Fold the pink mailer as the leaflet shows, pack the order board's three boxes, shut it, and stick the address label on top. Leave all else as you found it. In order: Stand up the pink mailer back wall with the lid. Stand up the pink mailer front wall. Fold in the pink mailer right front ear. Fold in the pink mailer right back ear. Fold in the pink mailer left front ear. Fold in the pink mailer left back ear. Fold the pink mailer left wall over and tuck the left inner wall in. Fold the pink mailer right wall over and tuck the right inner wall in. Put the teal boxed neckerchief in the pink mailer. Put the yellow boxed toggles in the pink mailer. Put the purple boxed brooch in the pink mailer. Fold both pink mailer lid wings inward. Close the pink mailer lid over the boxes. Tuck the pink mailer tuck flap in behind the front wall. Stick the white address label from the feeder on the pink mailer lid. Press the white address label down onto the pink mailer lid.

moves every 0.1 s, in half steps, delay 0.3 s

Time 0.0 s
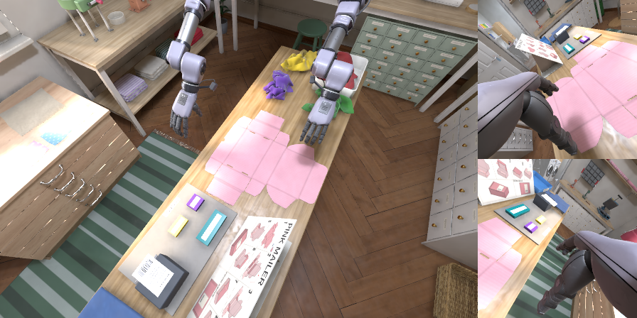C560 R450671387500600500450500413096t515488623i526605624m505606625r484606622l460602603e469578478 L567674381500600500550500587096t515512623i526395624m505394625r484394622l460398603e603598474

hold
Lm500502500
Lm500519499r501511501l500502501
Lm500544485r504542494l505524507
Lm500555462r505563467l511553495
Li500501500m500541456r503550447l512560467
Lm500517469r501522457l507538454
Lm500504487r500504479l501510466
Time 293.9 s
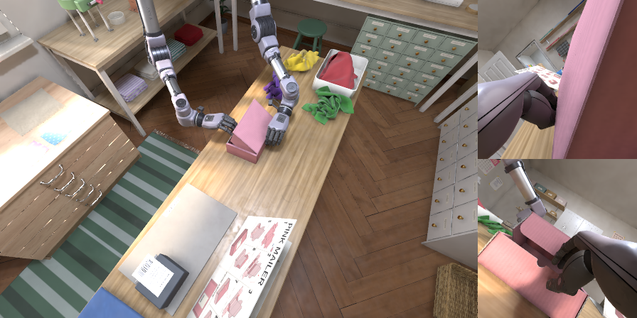C560 R490700402574564481562423484027t514523625i522565625m505565625r487568622l468566609e406658480 L530706387476585453538553575000t514459623i521449626m505450625r489449621l471448610e526638492

Rr500499500
Ri500498499r500499500
Rr500499500
Ri500497499r500499500
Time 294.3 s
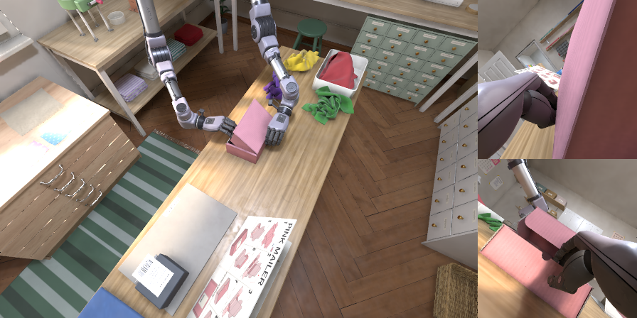C560 R490703402574564481562423484022t515528624i522566626m505565625r487567622l468566609e406658478 L530706388476585453538553575000t514459624i521449625m505450625r489449621l471448610e526638492

hold
R500502500
hold
Ri500497500
R500502500
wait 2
R500500500503500510500
R503496500505500524500
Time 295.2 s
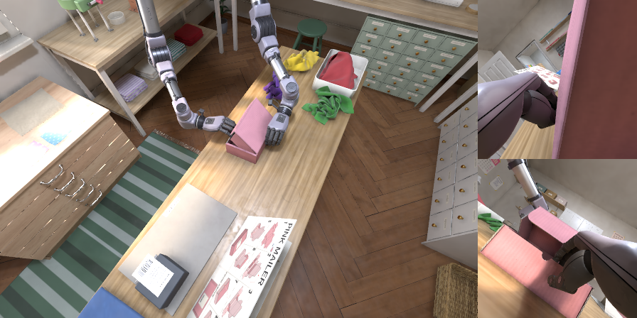C560 R490703402574564481562423484022t515529624i522565626m505565625r488565622l468566609e406658478 L530706388476585453538553575000t514459624i521449625m505450625r489449621l471448610e526638492

R503492500508500530500i500497499
R503492500507500528500
R501494498506500519500i500501500
hold
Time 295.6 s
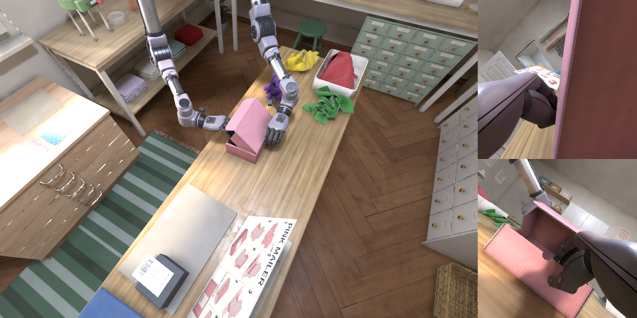C560 R490703402567572483570431482021t515529624i522564625m505565625r488565622l468566609e408658480 L530706388475585453538553575000t514459624i521449626m505450625r489449621l471448610e526638492

hold
Ri500501500
hold
hold
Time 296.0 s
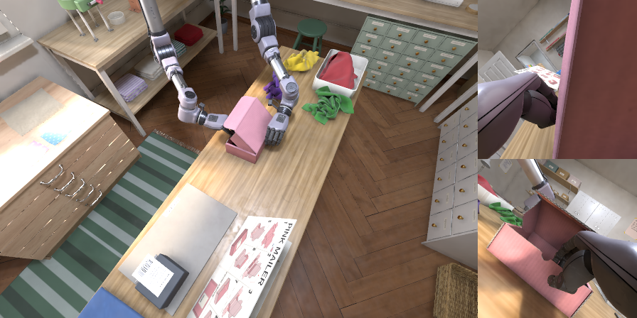C560 R490703402558580486577440480021t515529624i522564625m505565625r488565622l468566609e412659483 L530706388476585453538553575000t514459624i521449626m505450625r489449621l471448610e526638492

R498500503493500480500t500499500i500502500m500501500r500501500l500502500
R495500506489502460500
R488498506489502457500m500501500r500501500 Lt501497499
R488492503490502466500
R480490507492500470500
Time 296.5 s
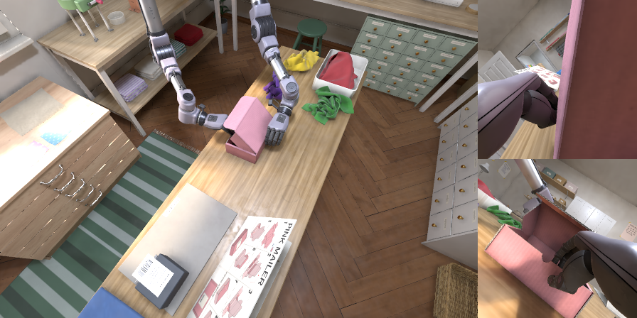C560 R490702403569570482568429482023t515528624i522566625m505566625r488566622l468567609e408658482 L530706388476585453538553575000t514459624i521449626m505450625r489449621l471448610e526638492

R467492515494500474500
R451492523493500475500
R446484527493498475500 Lt501497500i500503499
R460458521495494476500
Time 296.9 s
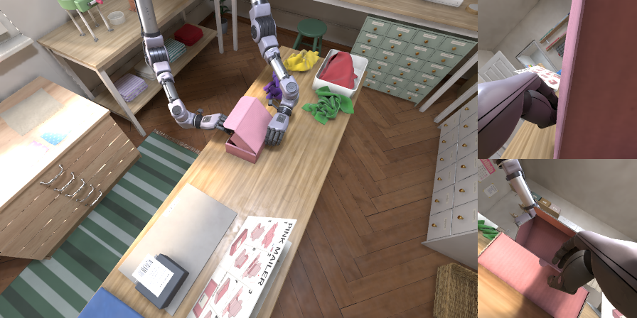C560 R487700404582553478552415486024t515528624i522566625m505566625r488566622l468567609e403658479 L530706388476585453538553575000t515459623i521449626m505450625r489449621l471448610e526638492

R480432510497488478500
R491420506497486480500 Lt500497499
R491422506497486483500
R494452505498490489500
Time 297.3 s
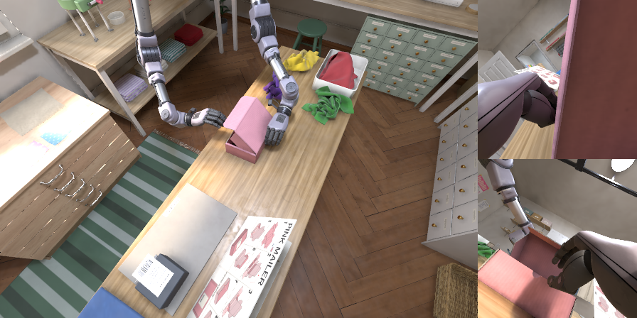C560 R478693409590537478536407491024t515528624i522566625m505566625r488566622l468567609e394657479 L530706388476585453538553575000t515459624i521449626m505450625r489449621l471448610e526638492

R499484502
hold
hold
R518490489498500489500
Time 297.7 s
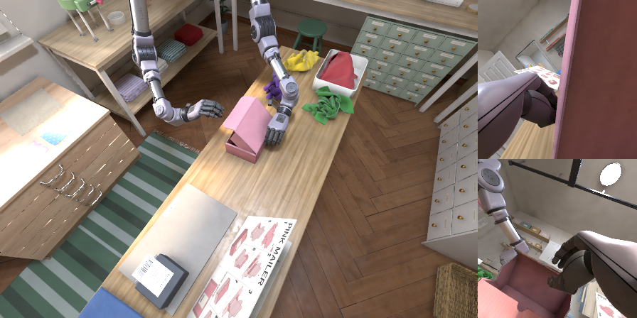C560 R476679410595528485528404496024t515528624i522566625m505566625r487566622l468567609e390656479 L530706388476585453538553575000t514459624i521449626m505450625r489449621l471448610e526638492

R538482476496500482500
R546486474498500486500
R539496481500500493500
R519502491
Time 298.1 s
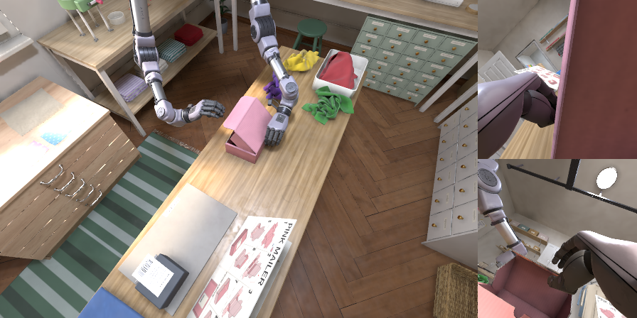C560 R481677407597521485521402497024t515528624i522566625m505566625r487566622l468567609e395656475 L530706388476585453538553575000t514459624i521449626m505450625r489449621l471448610e525638492

R505500496
hold
R500500500
Rt500502500i500499500m500498500r500498500l500499500
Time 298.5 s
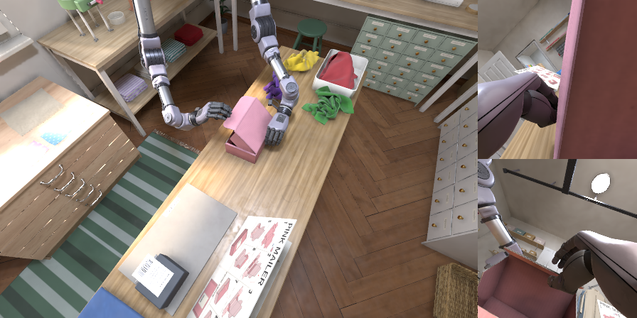C560 R486676405597517485517402497024t515528624i522566625m505566625r488566622l468567609e401656472 L530706388476585453538553575000t514459624i521449626m505450625r489449621l471448610e525638492

Rt500505500i500496500m500495500r500495500l501496500
Rt500505500m500495500r500495500
Rt500504500i500496500m500495500r500494500l501496500
Rt500504500i500496500m500495500r500494500l501496500
Rt500504500i500496500m500495500r500494500l501496500
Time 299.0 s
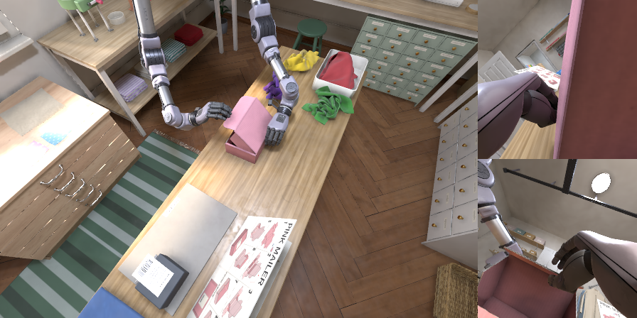C560 R486676405597518485517402497018t515531624i522564625m505563626r488563622l468565609e401656472 L530706388476585453538553575000t514459624i521449626m505450625r489449621l471448610e526638492

Rt500504500i500496500m500494500r501494500l501496500
Rt500504500i500496500m500494500r501494500l501496500
Rt500505500i500495500m500494500l501496500
Rt500500499i500495500m500499499r500499499l501496500
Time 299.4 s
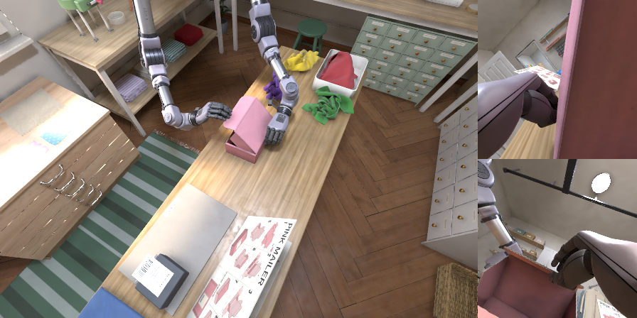C560 R486676405597518485517402497008t515535624i522559625m505557626r488556622l469560609e401656472 L530706388476585453538553575000t514459624i521449626m505450625r489449621l471448610e526638492

Rt500500499i500495500l501496500
Rt500506498i500499499m500497498r500498499l501495500
Rt501511497i500498498m500495498r500499500l501494500
Rt502516495i500496497m500494498
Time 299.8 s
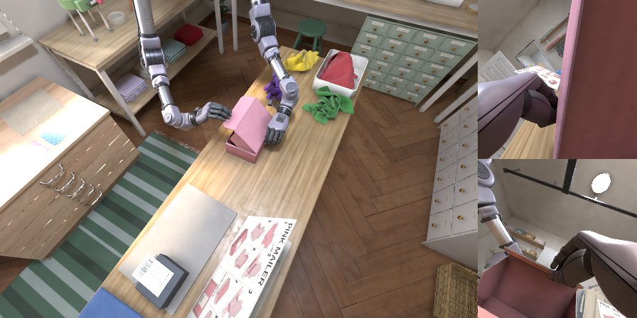C560 R486676405597518485517402497003t515536625i521554625m505554626r489553622l470555609e400656472 L530706388476585453538553575000t514459624i521449626m505450625r489449621l471448610e526638492

Rt502516495i500495498m500494498r500497499
hold
Rm500493497
hold
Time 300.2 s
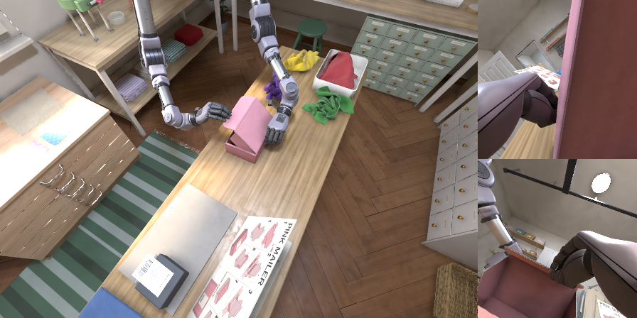C560 R486676405597518485517402497000t515539624i521552624m505553626r489553622l471550609e401656472 L530706388476585453538553575000t514459624i521449626m505450625r489449621l471448610e526638492

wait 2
R500504500
R497516500501500506500
R497530500502500511500
R499538502502500511500
R503538500503500510500
R504522498t501507498i500499500m500496499
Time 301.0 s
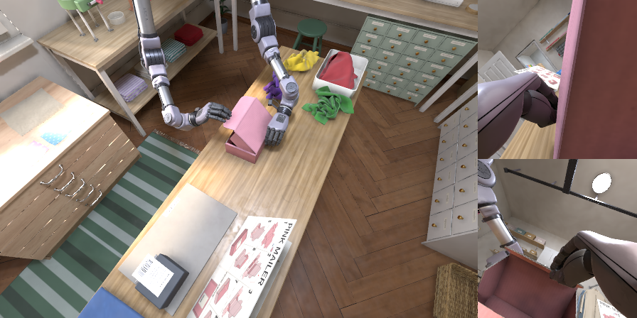C560 R485678405597519485519402497000t515538624i521552624m505553626r489553622l471549609e400656472 L530706388476585453538553575000t514459624i521449626m505450625r489449621l471448610e526638492

Rt501506498m500497499
Rt501504499i500499500m500498499
Rt501503499i500499500
Rr500501500 Li500502499
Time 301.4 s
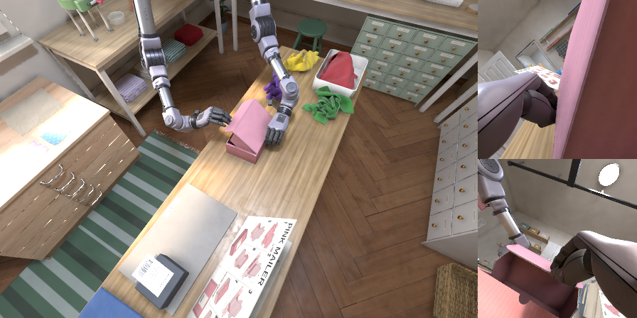C560 R485685405596525485525403496000t515543623i521553625m505551625r489550621l472549609e402655470 L530706388476585453538553575000t514459624i521449626m505450625r489449621l471448610e526638492

R500504500500502500500t501500500i500501500m500501500r500503500l499503500
R501508498500504503500t500494500i500505500m500507500r499508501l499507500
R502508497500504503500t500491500i501508500r499510501l497516501
R504508495t500491500m500508500l498511501
R504508495500504500500t500495501m500508501l499505500
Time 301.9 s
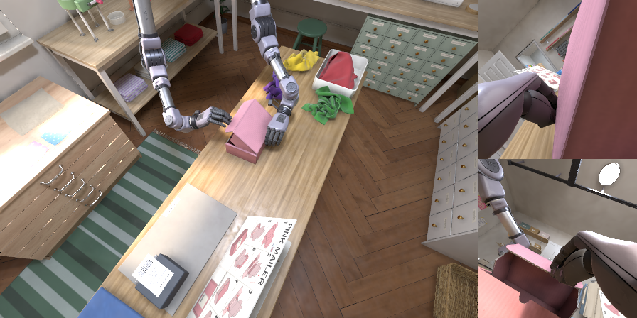C560 R485685405595526485525403496000t515542624i521553625m505551625r489551621l472549609e402655471 L530706388476585453538553575000t514459624i521449625m505450625r489449621l471448610e526638492

R504508495500504503500r500502500l500501499
R505510496503504510500m500505500
R510512497504504515500m500502500
R511514498506506526500m500499500
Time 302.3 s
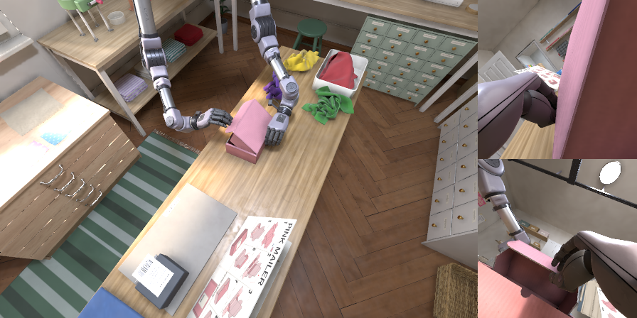C560 R486687404595527482526404495013t515533624i522561625m505560625r488561622l469562610e402655470 L530706388476585453538553575000t514458624i521448625m505450625r489449621l471448610e526638492

R510514500508506533500m500497500
R507512500508506536500
R505508496508504533500m500498500
R504504495506502522500
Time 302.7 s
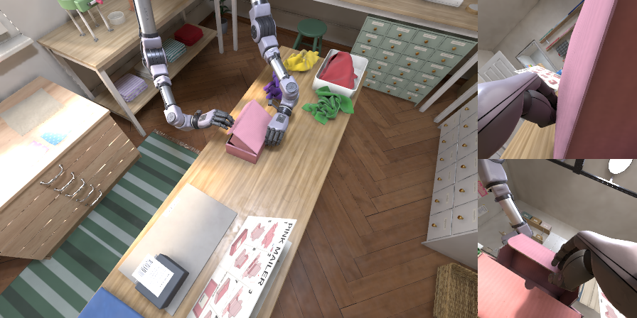C560 R487690403590538480537408492015t515533625i522561625m505564625r488562622l469563609e401657474 L530706388476585453538553575000t514458624i521448625m505450625r489449621l471448610e526638492

R501502498501500508500
Li500503499
hold
hold
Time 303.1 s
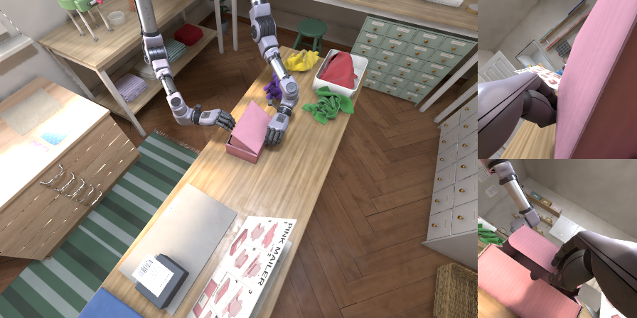C560 R488692403579558480556419485014t515533625i522561625m505561625r488561622l469563609e402658481 L530706388476585453538553575000t514458624i521448625m505450625r489449621l471448610e526638492

R501510498502498504500r500501500
R501518498502498507500m500501501
R501520498503500510500
R500522500501500508500
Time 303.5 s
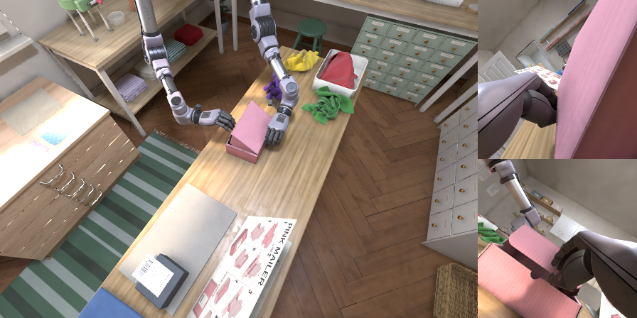C560 R488693403578560481558420485013t515533625i522561625m505561625r488561621l469563609e402658481 L530706388476585453538553575000t514458624i521449625m505450625r489449621l471448610e526638492

R499522502501500506500
R499520502
R502514501m500502501
hold
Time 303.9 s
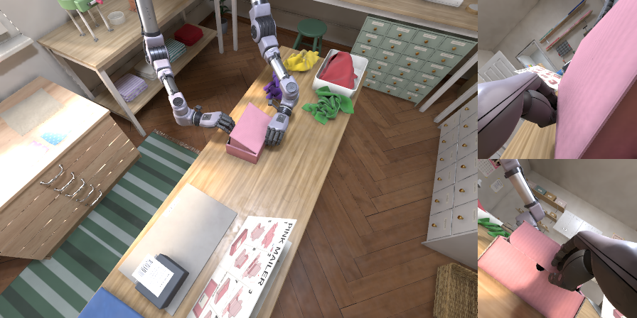C560 R487697403575564481562423485013t515533625i522561625m505560625r488562621l469563609e403658481 L530706388476585453538553575000t514458624i521449625m505450625r489449621l471448610e526638492

hold
R500502500m500503500
hold
hold
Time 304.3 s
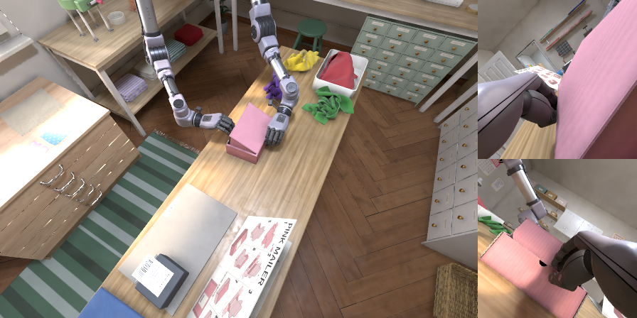C560 R487700403574564481562423484014t515533625i522561625m505561625r488562621l469563609e403658480 L530706388476585453538553575000t514459624i521449625m505450625r489449621l471448610e526638492

R501502498500498500500m500502501
R501506498r500500501 L500494500
R501506498500498500500 L501466498501494498500
L499436502500492500500
L480436527500502500500
Rr500500499 L465454554500516500500
